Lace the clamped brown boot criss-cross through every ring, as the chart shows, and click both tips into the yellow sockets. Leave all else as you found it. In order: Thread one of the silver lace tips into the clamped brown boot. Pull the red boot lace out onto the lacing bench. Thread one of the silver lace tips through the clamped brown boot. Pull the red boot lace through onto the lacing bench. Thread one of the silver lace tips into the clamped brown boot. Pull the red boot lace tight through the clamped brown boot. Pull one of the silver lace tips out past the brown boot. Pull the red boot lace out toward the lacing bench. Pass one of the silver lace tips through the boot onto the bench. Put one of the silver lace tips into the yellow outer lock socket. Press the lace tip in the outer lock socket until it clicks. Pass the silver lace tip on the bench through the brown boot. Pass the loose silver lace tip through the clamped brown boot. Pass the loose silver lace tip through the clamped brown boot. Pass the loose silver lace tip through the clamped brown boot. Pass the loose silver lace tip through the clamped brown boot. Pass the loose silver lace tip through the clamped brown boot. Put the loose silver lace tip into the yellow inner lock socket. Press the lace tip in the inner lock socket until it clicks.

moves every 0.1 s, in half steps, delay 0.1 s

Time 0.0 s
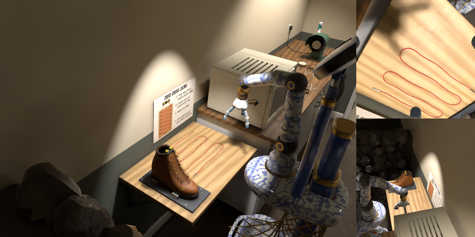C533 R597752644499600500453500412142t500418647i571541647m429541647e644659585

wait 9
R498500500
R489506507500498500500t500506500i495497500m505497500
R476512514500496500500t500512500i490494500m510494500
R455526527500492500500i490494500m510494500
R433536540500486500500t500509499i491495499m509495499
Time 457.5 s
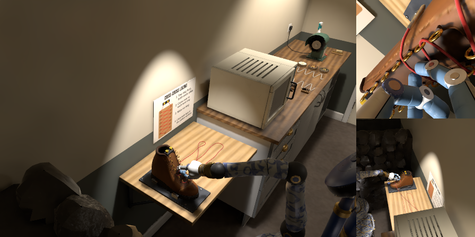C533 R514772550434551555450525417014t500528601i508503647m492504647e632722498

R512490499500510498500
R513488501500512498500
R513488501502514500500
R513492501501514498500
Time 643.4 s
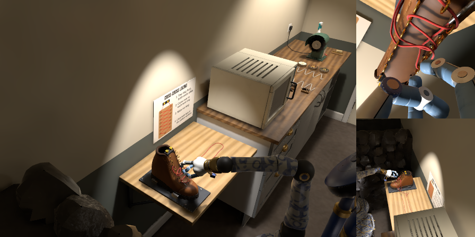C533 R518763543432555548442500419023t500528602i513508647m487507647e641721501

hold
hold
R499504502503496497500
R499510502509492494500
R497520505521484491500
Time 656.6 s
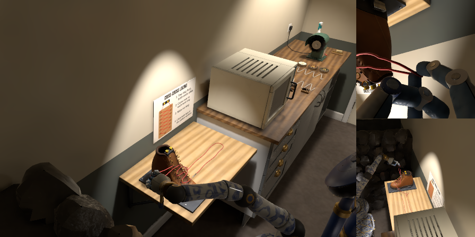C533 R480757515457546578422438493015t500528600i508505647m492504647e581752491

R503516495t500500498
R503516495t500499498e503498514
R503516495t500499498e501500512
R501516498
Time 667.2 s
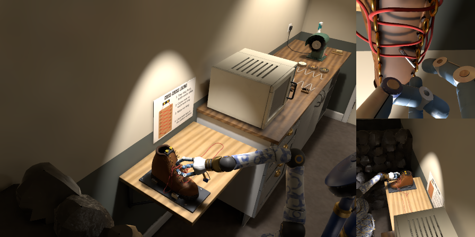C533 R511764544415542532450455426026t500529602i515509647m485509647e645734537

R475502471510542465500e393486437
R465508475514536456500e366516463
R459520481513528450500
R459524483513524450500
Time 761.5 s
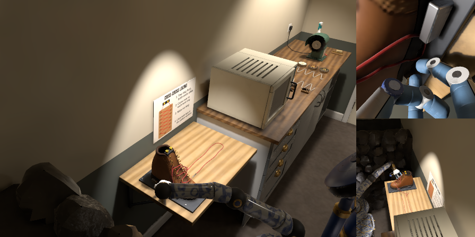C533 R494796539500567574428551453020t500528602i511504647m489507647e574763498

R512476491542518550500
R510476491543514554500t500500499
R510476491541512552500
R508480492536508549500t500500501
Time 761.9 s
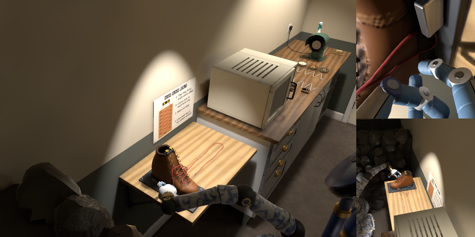C533 R496790538490541591408532476020t500528600i511506647m489507647e581752492

R506484492528506539500t500500502
R505490495518502526500e503498493
R503494497509502514500t500500498
R502496501504500507500
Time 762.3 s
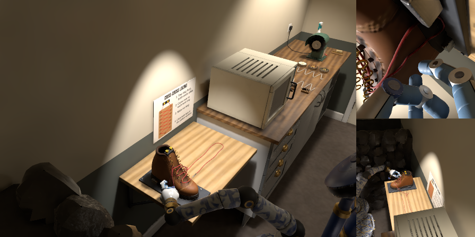C533 R497787537486521597402511483020t500528601i511506647m489507647e583750488

hold
hold
Ri502501500m505497500
Rt500500501
hold
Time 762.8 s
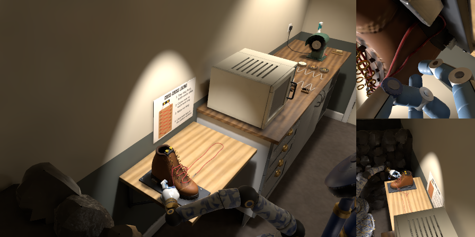C533 R498786537485520597402510483020t500528599i512506647m489507647e583750488

Rt500500502i501501500
hold
hold
Rt500500499
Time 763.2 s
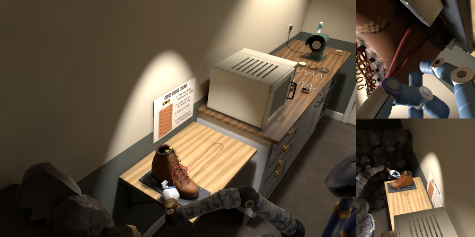C533 R498786537485520597402510483018t500528601i513507647m493504647e583750488

Rt500500498
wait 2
R505502503502502500500
R508504508
R509504512t500500501
R509504512t500500502
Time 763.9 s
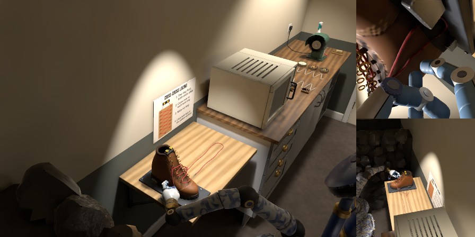C533 R498787537486519597402510484018t500528599i513508647m493504647e583750489

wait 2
Rt500500499
Rt500500498
R500500502
R503498505
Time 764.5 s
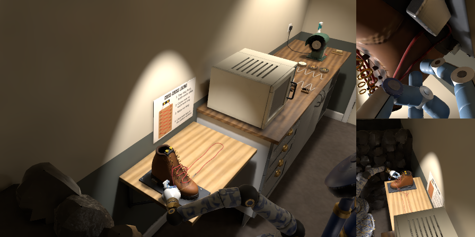C533 R499788539486519597402510484018t500528600i513508647m493504647e584749489

R506498509
R507500511t500500501
R507500511
R506498509500498500500t500500502
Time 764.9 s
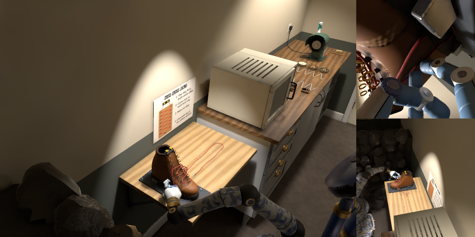C533 R500787540486519597402510484018t500528599i513508647m494504647e585748490

R500500498500500500500m498498500
Rm497496499
Rt500500498
R500498502m499499500
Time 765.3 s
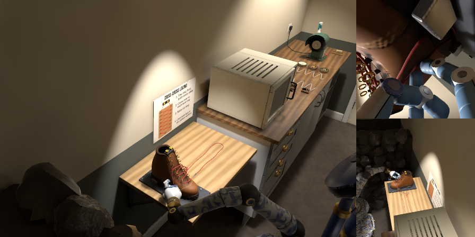C533 R500788540486519597402510484018t500528601i514508647m493504647e585748490

Rm500500501
hold
hold
R500502502t500500501
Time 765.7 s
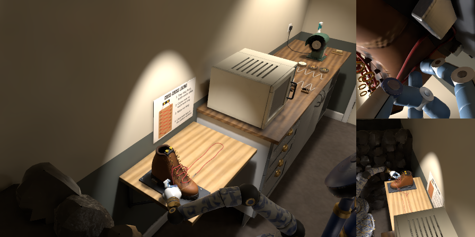C533 R500787540486519597402510484018t500528599i514508647m493504647e585748490

R500504502
R500506502t500500502
R502508500
R500508500
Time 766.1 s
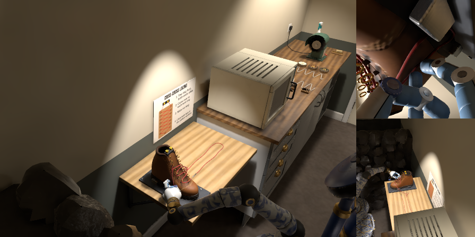C533 R500788540486519597402510484019t500528600i514508647m492505647e585748490

R500508502t500500498m501499499
R500508502
Rm503499499
Rm505498497
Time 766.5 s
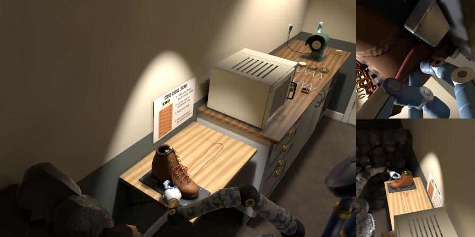C533 R500790540486519597402510484020t500528599i514508647m491505648e584749490

Rm506497496
Rt500500501m505497497
Rm501499500
Rt500500502m499500501
R500502500t500500502m498500502
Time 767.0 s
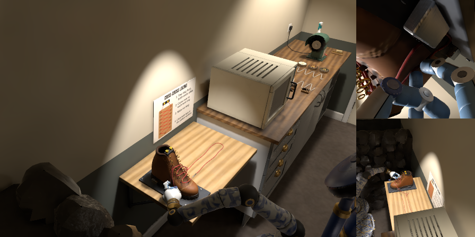C533 R500790540486519597402510484018t500528599i514508647m495504646e584749490

R500504502m497500502
R500506502t500500499m499500501
R500506502t500499498m500499500
R500506502t500499498m501499499
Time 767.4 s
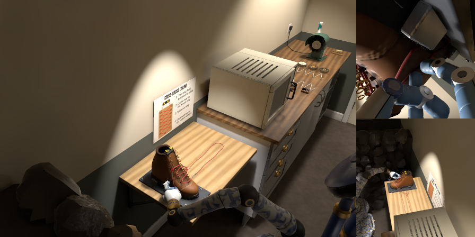C533 R500791540486519597402510484019t500528600i514508647m492505648e584749490

R500506502m502498498
R500506502m503497497
Rt500501500m504496496
R502502501t500501501m505496496
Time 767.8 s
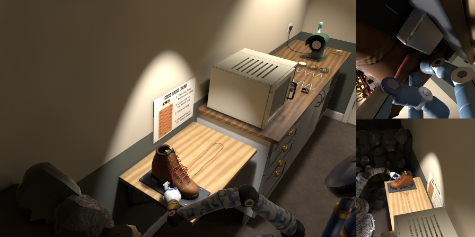C533 R500792540486519597402510484018t500527599i514508647m492505647e584750490

R502500501m505496497
Rt500501502m504496499
Rm503496500
R500498500t500499499m503496500
R497498497t500499498m501497501
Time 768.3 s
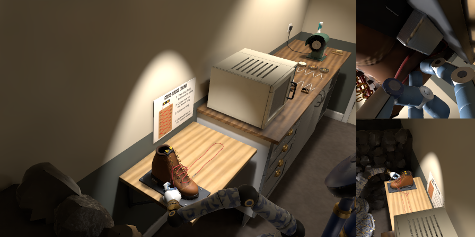C533 R500792540486519597402510484018t500528601i514508647m495503646e584750490

R494490493503500503500m499498501
R497472495506500509500m498500501
R500460498507500513500m498502500
R500462502507500511500
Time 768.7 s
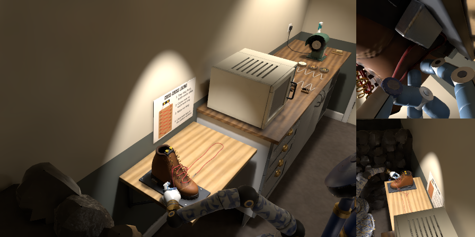C533 R500790539486517598402508484016t500527599i514508647m495501647e584750489

R500474502506500507500t500500501
hold
Rt500501502
hold
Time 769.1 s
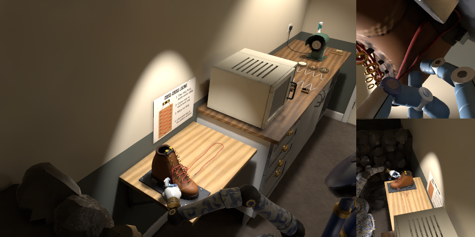C533 R500784540485513598401503484018t500527600i514508647m493503647e585748488

Rt500500499
Rt500499498i495497500m498502500
Rt500499498
hold
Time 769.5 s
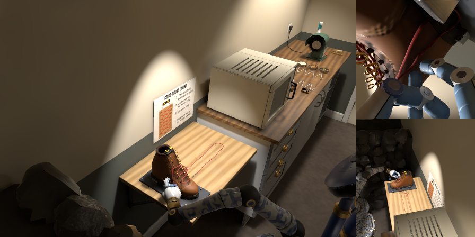C533 R500784539485513598401503484017t500527599i512507647m493504647e585748488

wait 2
Rt500500501
Rt500501502
Rt500501502
hold
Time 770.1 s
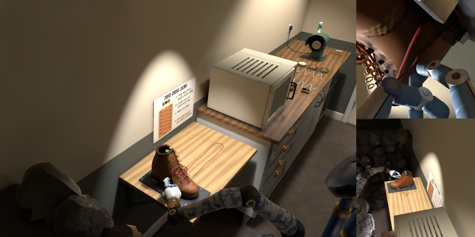C533 R500784539485513598401503484016t500528600i509505647m491505647e585748488

Rt500500499
Rt500499498
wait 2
R502498501
R505500505500498502500
R506500509t500501501
R508500508t500501502
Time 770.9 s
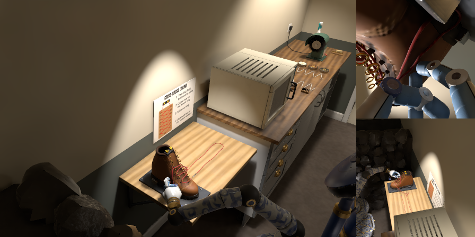C533 R500784540484513598401502484016t500527599i509505647m491505647e585748488

R508500508
hold
R500500500t500499498i500498499
R498498500i501495499m500497500
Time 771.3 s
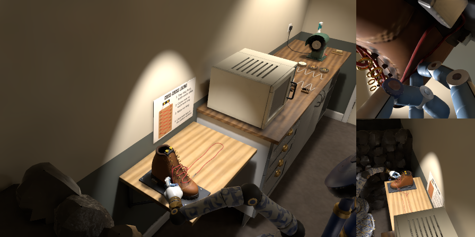C533 R501784541484512598401502483017t500528601i508507647m491507647e586746489

Ri500496499
R500500502i500498500m500499500
Ri500499500
Rt500500501
hold
R500502502t500501502i500499500
R500504502t500501502
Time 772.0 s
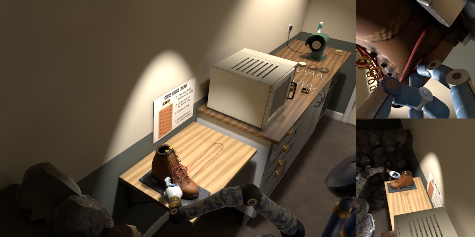C533 R501784541484512598401502483016t500527599i509506647m491505647e586747489

R500506502
R500508502t500500498
R500508502t500499498
R500508502t500499498
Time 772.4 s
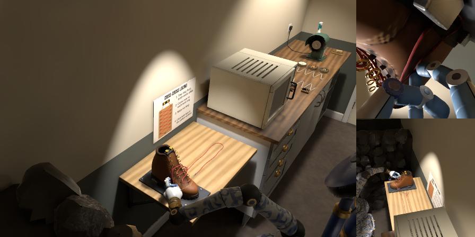C533 R501785541484512598401502484016t500528601i508506647m491506647e586747489

R500508502m502498499
R500508502m503497498
R500506502
R500506502t500501501m503496497
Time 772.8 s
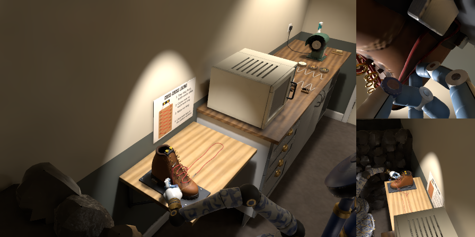C533 R501786541484512598401502483015t500527599i507505646m491506647e585748489

Rt500501502
R502502501t500501502
Rm501498500
Rt500499498m499499502
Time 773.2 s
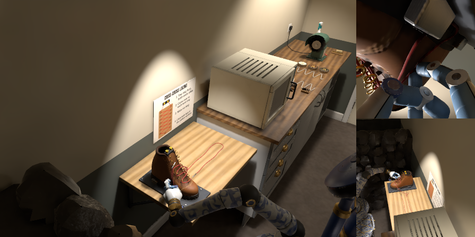C533 R501787540484512598401502483015t500528600i508506647m493504645e585748489

Rm499500502
Rm497501503
Rm496502503
Rm495502502
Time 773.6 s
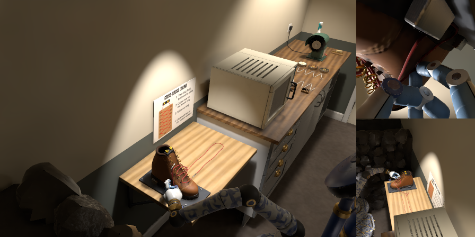C533 R501787540484512598401502483014t500527598i508506647m493504647e585748488

Rt500500501m494502501
Rm494500500
Rt500501502m498499499
Rt500501502m502498499
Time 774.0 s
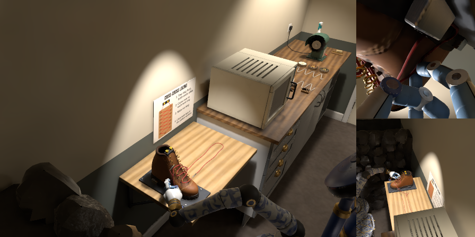C533 R501787540484512598401502483018t500527599i508506647m488507648e585748488

R498498500m506498498
R495498497t500500498m509497497
R492496492t500499498m506498498
R491496486t500499498m501500500
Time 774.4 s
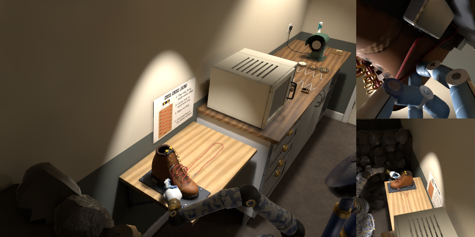C533 R500787540484512598401502484016t500528601i508505647m492505646e585748488

R493496487m498501501
R496498493
hold
Rt500501501m499500500
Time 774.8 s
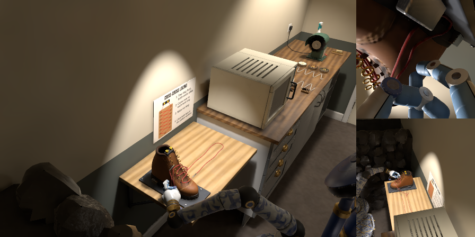C533 R499786538484512598401502484015t500527599i509505647m493505646e584749487

R500500500t500501502m499500500
Rt500501502
hold
Rt500499498
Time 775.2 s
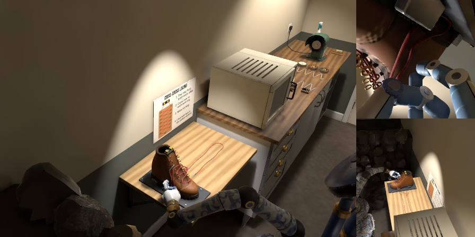C533 R499787538484512598401502484016t500528600i509505647m492505646e584750487

Rt500499498
R500496500503500493500t500499498
R498492499502498483500
R497484495505494468500
R496478491508492455500t500500501
R493474489510490444500
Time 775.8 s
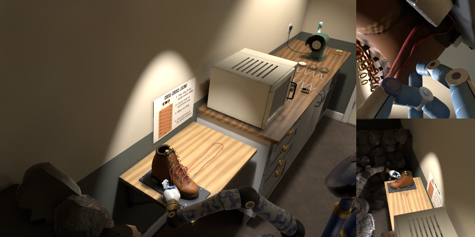C533 R498785537484512598403514482015t500527598i509505647m492505646e584749487

R491472490510488438500t500501502
R491470490510488436500t500501502
R493468489512488436500
R500468492512488436500t500499498
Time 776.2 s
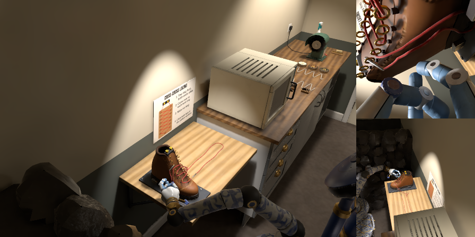C533 R497779535481513597419554477016t500528600i509505647m492505646e585748486

R509466494512488436500t500499498
R520464499512488436500t500499498
R530462503511488434500
R536462506511488434500
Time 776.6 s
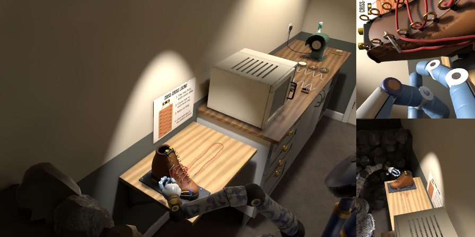C533 R498772534478514597455586477015t500527599i509505647m492505646e590744486

R536462504512488436500t500500501
R532464505511490440500
R528468504510490446500t500501502
R521476503507492459500t500501502
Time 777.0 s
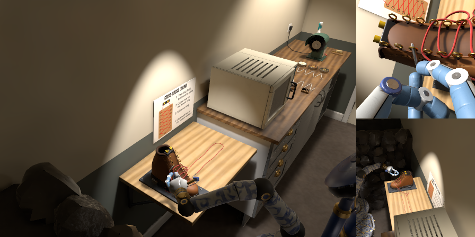C533 R505765535476516596499599483015t500527599i509505647m492505646e598736488

R515484503504496474500
Rt500500498
R500498500501500498500t500499498
Rt500499498
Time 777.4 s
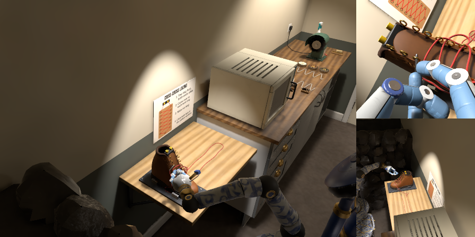C533 R508761535475517595520597488016t500528601i509505647m492505646e602734488

hold
Rt500497508i505503500m495503500
Rt500492519
Rt500492519i505503500m495503500
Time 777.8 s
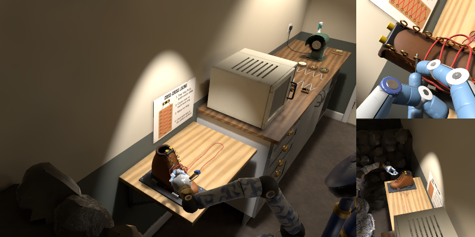C533 R508761535475517595520597488017t500526603i510506647m490506646e602734488

Rt500490518i505503499m495503499
Rt500487517i505503499m495503499
Rt500486515i505503499m495503499
Rt500486513i507504500m493504500
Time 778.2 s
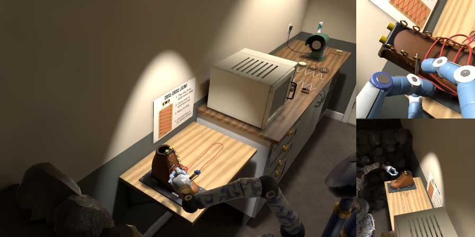C533 R508761535475517595520597488017t500513627i516509646m484509645e602734488

Rt500485511i507505501m492504501
Rt500487508i506504501m492505502
Rt500492502m494503501
Rt500492501
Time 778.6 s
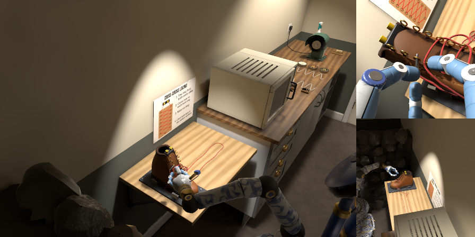C533 R508761535475517595520597488023t500496640i523513646m476514646e602734488

hold
Rt500498499
Rt500495505i495497501
hold
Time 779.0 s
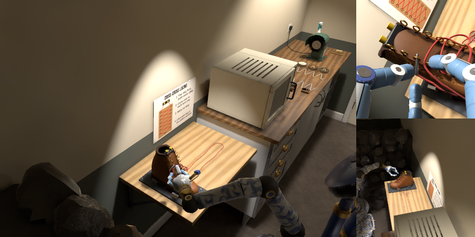C533 R508761535475517595520597488029t500491640i524514647m474515647e602734488

Ri495497501
Rt500497503i493496500
Ri493496499
hold
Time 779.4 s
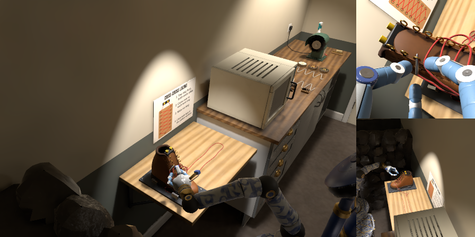C533 R508761535475517595520597488027t500486646i518510648m474515647e602734488

hold
hold
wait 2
R498506511
R495512522500500498500
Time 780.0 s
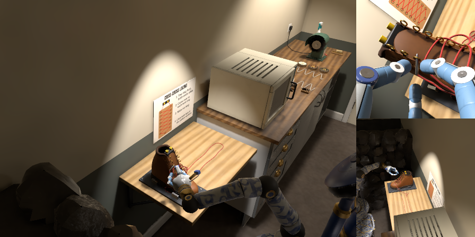C533 R508761535475517595520597488024t500485647i513508647m474515647e602734488

R492514528
R492512527
R496508517
hold
